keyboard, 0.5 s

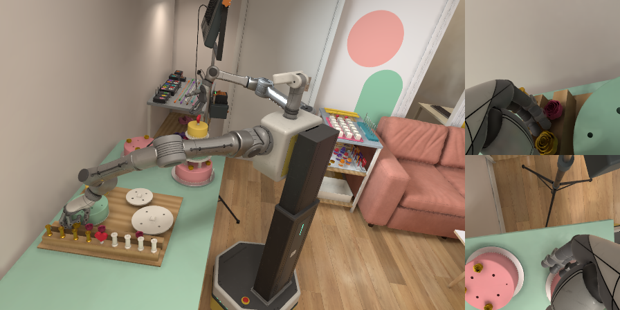R -161 687 1721, -69 41 -59, 31 91 27, 104, tips 9 -10 133, 25 112 135, 6 113 135, -11 113 131. L -504 960 938, -3 100 -3, 86 4 50, 37, tips 14 -24 134, 26 -78 135, 7 -78 135, -11 -43 71. Base. Camera 1027, 7 50 86, 99 -15 0

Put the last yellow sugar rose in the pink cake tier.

L> f1 x12 thumb 2 -7 0 index -1 7 0 middle 0 5 0
